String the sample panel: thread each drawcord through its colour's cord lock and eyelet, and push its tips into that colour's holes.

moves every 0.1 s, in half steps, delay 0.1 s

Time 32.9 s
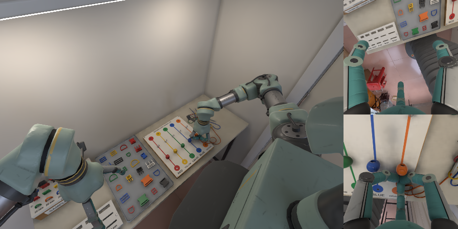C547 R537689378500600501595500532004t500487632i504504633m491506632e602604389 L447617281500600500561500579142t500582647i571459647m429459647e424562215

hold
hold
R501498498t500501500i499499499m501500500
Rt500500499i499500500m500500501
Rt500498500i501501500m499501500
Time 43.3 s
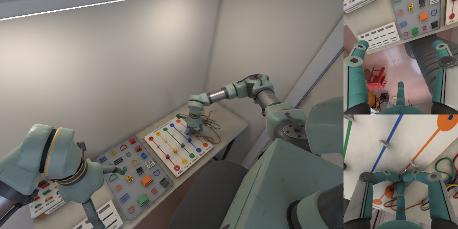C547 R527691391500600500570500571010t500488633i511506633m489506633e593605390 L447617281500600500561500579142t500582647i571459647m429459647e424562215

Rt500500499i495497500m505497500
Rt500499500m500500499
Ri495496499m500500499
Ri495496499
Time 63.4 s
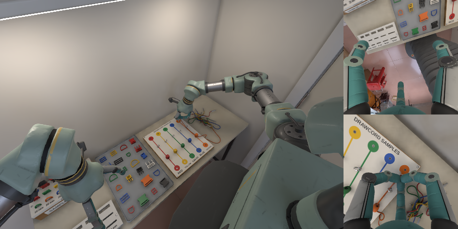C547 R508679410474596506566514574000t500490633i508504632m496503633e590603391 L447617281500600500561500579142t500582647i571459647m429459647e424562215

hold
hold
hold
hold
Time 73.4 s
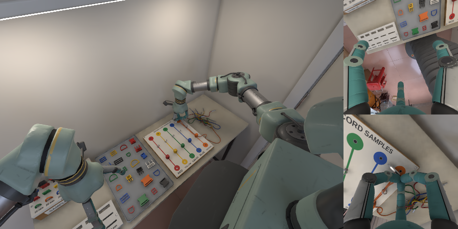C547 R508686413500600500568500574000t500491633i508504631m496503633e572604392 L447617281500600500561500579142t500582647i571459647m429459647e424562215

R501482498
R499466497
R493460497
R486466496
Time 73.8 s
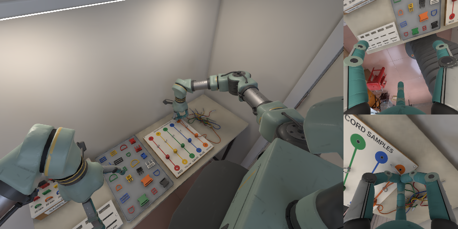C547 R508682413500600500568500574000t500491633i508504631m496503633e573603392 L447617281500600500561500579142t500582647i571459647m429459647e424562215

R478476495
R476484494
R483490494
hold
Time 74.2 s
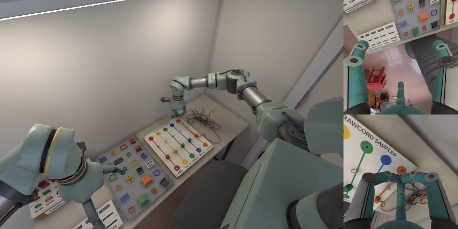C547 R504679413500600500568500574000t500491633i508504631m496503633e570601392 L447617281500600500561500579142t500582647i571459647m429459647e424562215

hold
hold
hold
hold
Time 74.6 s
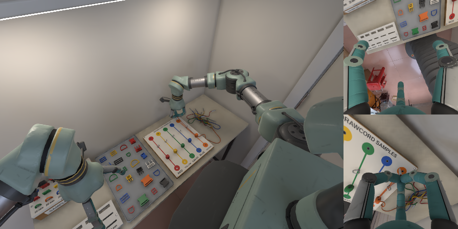C547 R504678413500600500568500574000t500491633i508504631m496503633e570600392 L447617281500600500561500579142t500582647i571459647m429459647e424562215

hold
hold
hold
R512498497503500512500
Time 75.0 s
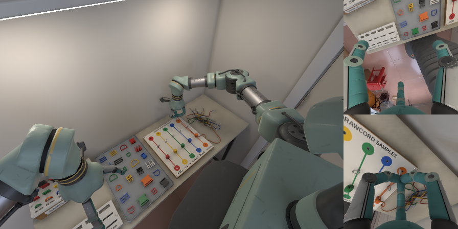C547 R504679413500600500568500574000t500491633i508504631m496503633e570600392 L447617281500600500561500579142t500582647i571459647m429459647e424562215

R521500496505500524500
R529500498507500534500
R526500496506500531500
R517498497505500522500
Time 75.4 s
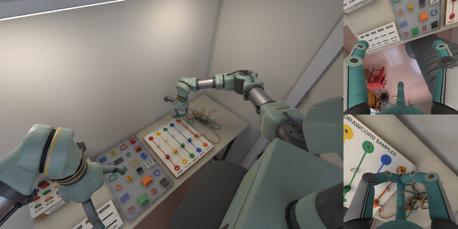C547 R507679412486599503567507574000t500491633i508504631m496503633e579602392 L447617281500600500561500579142t500582647i571459647m429459647e424562215

hold
hold
hold
hold
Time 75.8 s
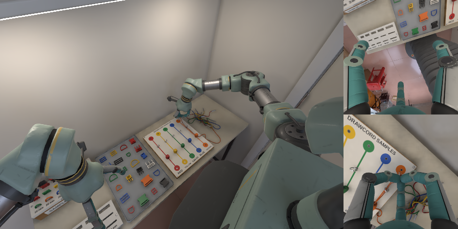C547 R508679412479598505567511574000t500491633i508504631m496503633e587603392 L447617281500600500561500579142t500582647i571459647m429459647e424562215

hold
R503496497
hold
hold
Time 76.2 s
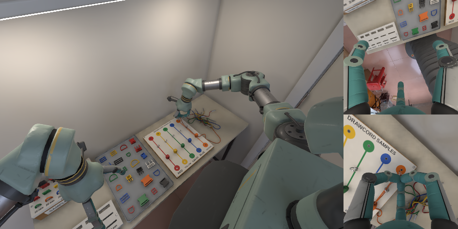C547 R508679412479598505567511574000t500491633i508504631m496503633e587603392 L447617281500600500561500579142t500582647i571459647m429459647e424562215

hold
R489498500
R482498501
R483498499
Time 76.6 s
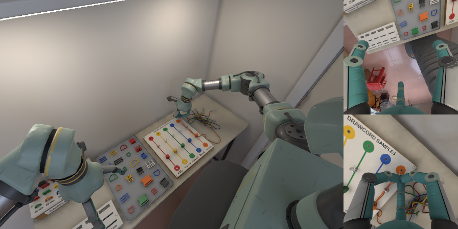C547 R507679413479598505566511574000t500491633i508504631m496503633e586603392 L447617281500600500561500579142t500582647i571459647m429459647e424562215

R492496499
hold
hold
hold
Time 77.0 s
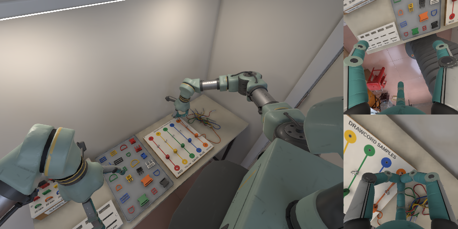C547 R506679413479598505567511574000t500491633i508504631m496503633e584603392 L447617281500600500561500579142t500582647i571459647m429459647e424562215

hold
hold
hold
hold
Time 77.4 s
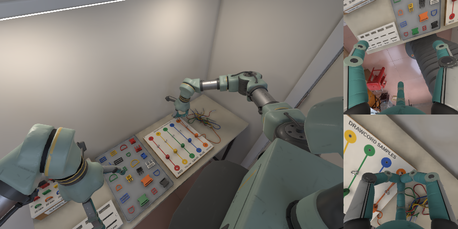C547 R506679413479598505567511574000t500491633i508504631m496503633e584603392 L447617281500600500561500579142t500582647i571459647m429459647e424562215

R508500501
R514502504
R516504503
R511504500
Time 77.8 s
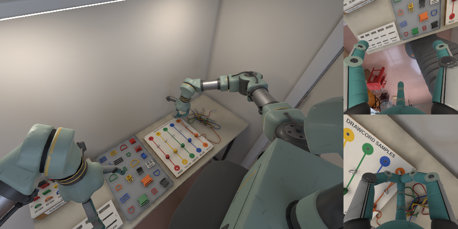C547 R507680413479598505567511574000t500491633i508504631m496503633e585603392 L447617281500600500561500579142t500582647i571459647m429459647e424562215

R505504498
R503504497
R503506497
R503508497
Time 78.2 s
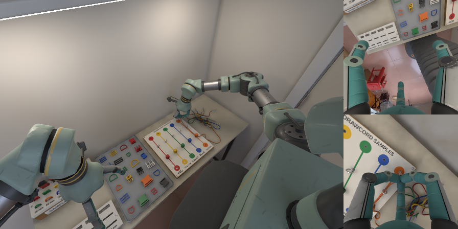C547 R508681414479598505566511574000t500491633i508504631m496503633e586604392 L447617281500600500561500579142t500582647i571459647m429459647e424562215

R503506497
R501506498499500497500
R499504497497500488500
R497502497495500476500
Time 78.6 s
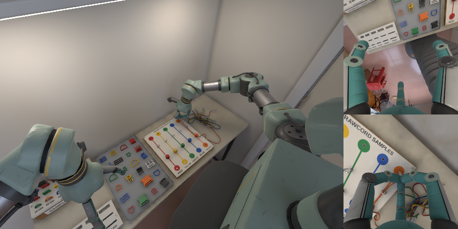C547 R508682414479598505567510574000t500491633i508504631m496503633e586604392 L447617281500600500561500579142t500582647i571459647m429459647e424562215

R496500494492500468500
R498500495492500468500
R498504495495500478500
R500508496497498488500
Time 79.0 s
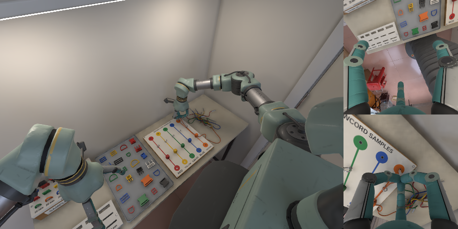C547 R508682414497600501568502573000t500491633i508504631m496503632e576603392 L447617281500600500561500579142t500582647i571459647m429459647e424562215

R502512495
R504516495
R502518496
R500520496
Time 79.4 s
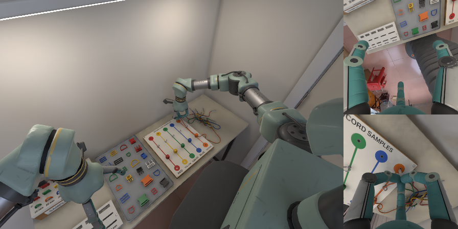C547 R509683413500600500568500574000t500491633i508504630m496503631e573602392 L447617281500600500561500579142t500582647i571459647m429459647e424562215

R500518496
hold
hold
hold
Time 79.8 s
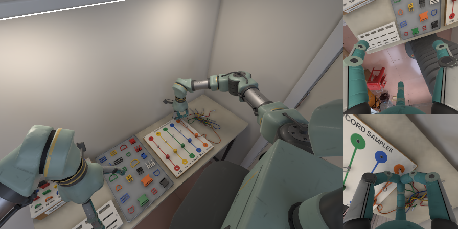C547 R508683414499600500567500574000t500491632i508504630m496503630e573603392 L447617281500600500561500579142t500582647i571459647m429459647e424562215

R501500494
R501484494
R496474489
R493470486
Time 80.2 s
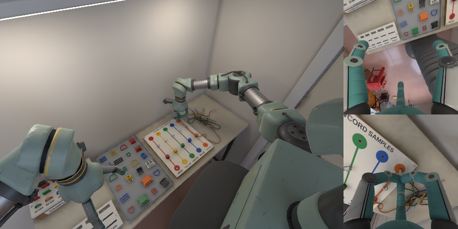C547 R508682413500600500567500574000t500491633i508504631m497502632e573602392 L447617281500600500561500579142t500582647i571459647m429459647e424562215

R495476487
hold
hold
hold
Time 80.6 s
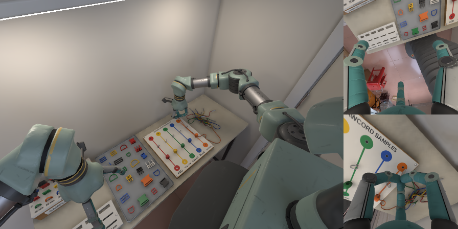C547 R507679412500600500567500574000t500491633i508504631m497502632e573600392 L447617281500600500561500579142t500582647i571459647m429459647e424562215

hold
hold
hold
hold
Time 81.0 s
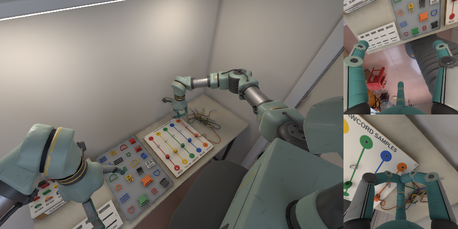C547 R507679412500600500567500574000t500491633i508504631m497502632e573600392 L447617281500600500561500579142t500582647i571459647m429459647e424562215

hold
R499502493
R496508489
R495512487
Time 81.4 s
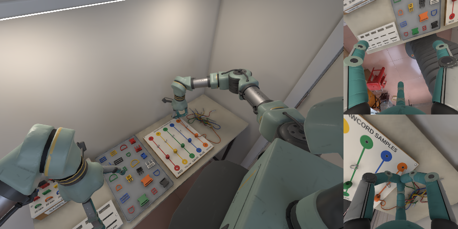C547 R507679411500600500567500574000t500491633i508504631m497502632e573600392 L447617281500600500561500579142t500582647i571459647m429459647e424562215

R496510489
hold
hold
hold
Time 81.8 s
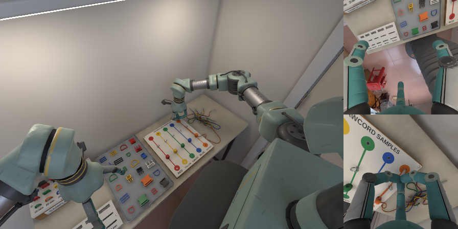C547 R506681410500600500567500574000t500491633i508504631m497502632e572602392 L447617281500600500561500579142t500582647i571459647m429459647e424562215

hold
hold
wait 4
R503498499
R504500500
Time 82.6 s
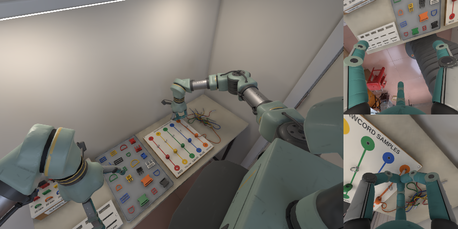C547 R507681410500600500567500574000t500491633i508504631m497502632e572602392 L447617281500600500561500579142t500582647i571459647m429459647e424562215

R504502500
R505502498
R504504495
R503504497
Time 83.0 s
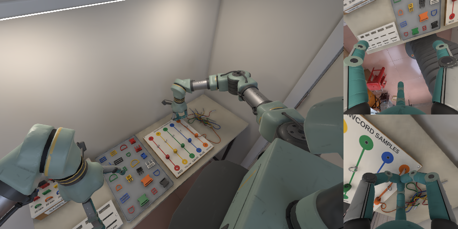C547 R507682410500600500567500574000t500491633i508504631m497502632e572602392 L447617281500600500561500579142t500582647i571459647m429459647e424562215

R502502501
R500498504
R501500507
R503500508
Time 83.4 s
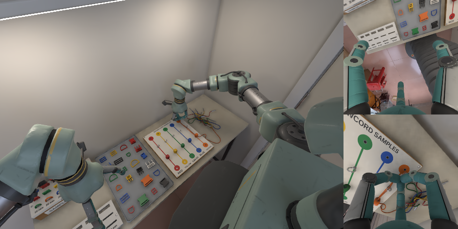C547 R507683411500600500567500574000t500491633i508503631m497502632e572602392 L447617281500600500561500579142t500582647i571459647m429459647e424562215

R503500508
R503502508502500501500
R502504505
R504508502
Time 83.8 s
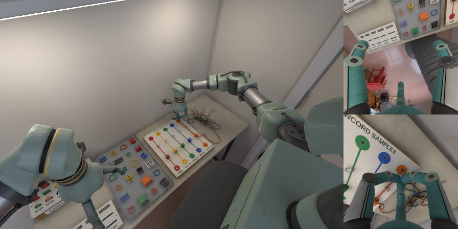C547 R507682412500600500567500574000t500491632i508503631m497502632e572602392 L447617281500600500561500579142t500582647i571459647m429459647e424562215

R504512500
R505514498
R505518498
R505520498
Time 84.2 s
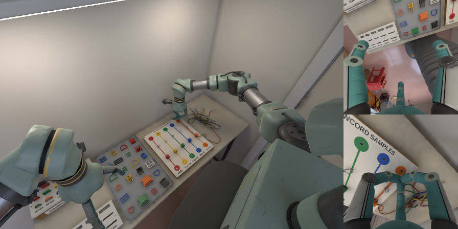C547 R507683413499600501567500574000t500491632i508503631m497502631e572603392 L447617281500600500561500579142t500582647i571459647m429459647e424562215

hold
hold
hold
hold
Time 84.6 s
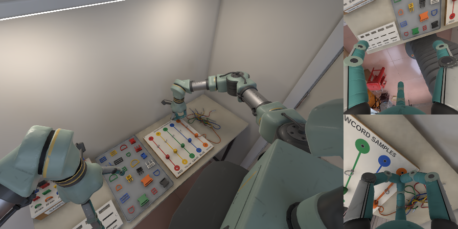C547 R506683412499600501567500574000t500490632i508503630m497501631e571603392 L446617281500600500561500579142t500582647i571459647m429459647e424562215

hold
Ri496499498
hold
hold
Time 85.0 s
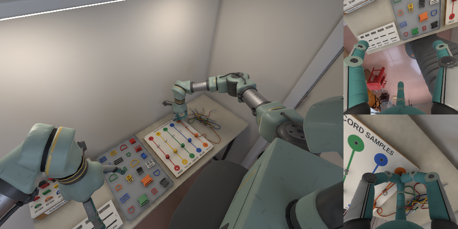C547 R508686413500600500567500574000t500491632i509503631m497502632e572604392 L447617282500600500561500579142t500582647i571459647m429459647e424562215

hold
hold
R499494497
Rt500502498i498500499m503498498
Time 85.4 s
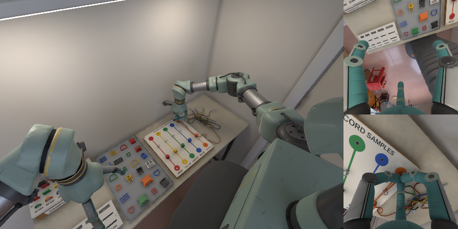C547 R507686413500600500567500574000t500491632i509503631m497502632e572604392 L447617281500600500561500579142t500582647i571459647m429459647e424562215

Rt500502498
R502498496t500501499m503499498
hold
Rm502499498
R501486498
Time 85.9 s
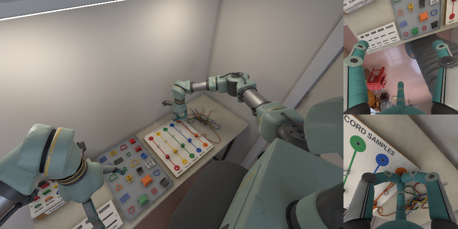C547 R507685413500600500567500574000t500490633i509504632m497503632e572604392 L447617281500600500561500579142t500582647i571459647m429459647e424562215

R501468498i498500499
R500454496
R498454490
R496464489
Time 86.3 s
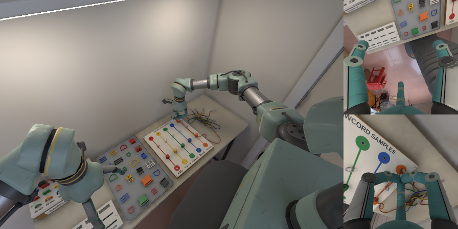C547 R507680412500600500567500574000t500490632i509504632m496503632e572602392 L447617281500600500561500579142t500582647i571459647m429459647e424562215

hold
hold
hold
hold
hold
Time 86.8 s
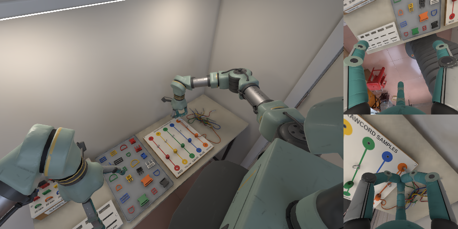C547 R507677412500600500567500574000t500490632i509504632m496503632e573600392 L447617281500600500561500579142t500582647i571459647m429459647e424562215

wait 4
Ri499499499
hold
hold
R502496496
R503498497500504500500
R508504497500530500500t500500499i500501500m499500499
R512512497500560500500t500496500i504503501m493503500
R518516495500582500500t500493500i506504501m490506501
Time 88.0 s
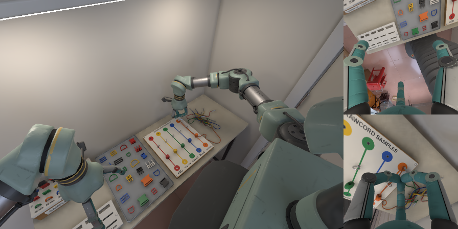C547 R507678411500600500571500571001t500490632i509504632m496503632e573600392 L447617281500600500561500579142t500582647i571459647m429459647e424562215

R520518496500592500500i505503501m491505501
R520520496500594500500
R520520496500594500500t500499500
R517516497500584500500
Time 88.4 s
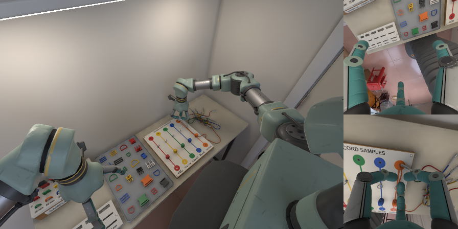C547 R510682411500600500597500524016t500484632i515508633m487508633e576603392 L447617281500600500561500579142t500582647i571459647m429459647e424562215

R515512496500568500500i499500500
R508506497500542500500
Rt500501500
R502498496
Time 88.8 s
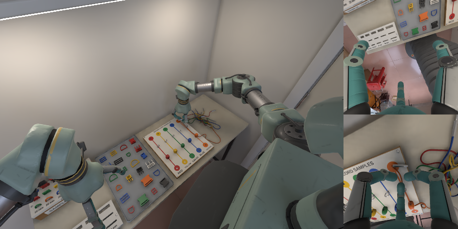C547 R513685411500600500598500479017t500483632i514508633m486509633e578606391 L447617281500600500561500579142t500582647i571459647m429459647e424562215

hold
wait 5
R501498498
R503498499
hold
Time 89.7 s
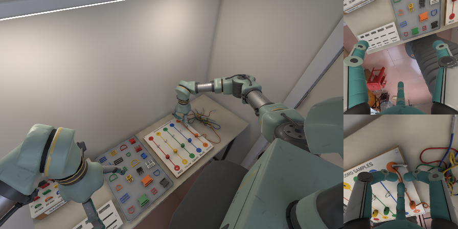C547 R513685411500600500597500478016t500484632i514508633m486509633e578607391 L447617281500600500561500579142t500582647i571459647m429459647e424562215

hold
hold
R497506512502498501500
R494516524504496502500
R491522529504494502500m500499500
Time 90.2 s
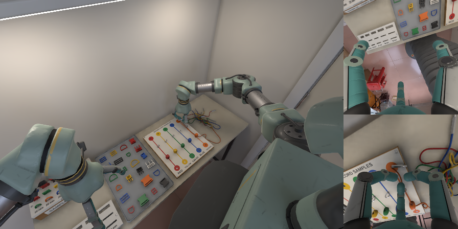C547 R513685411500600500598500478016t500484632i514508633m486509633e578607391 L447617281500600500561500579142t500582647i571459647m429459647e424562215

R493522525503494503500
R497518516
R499516508
R502510501502500501500
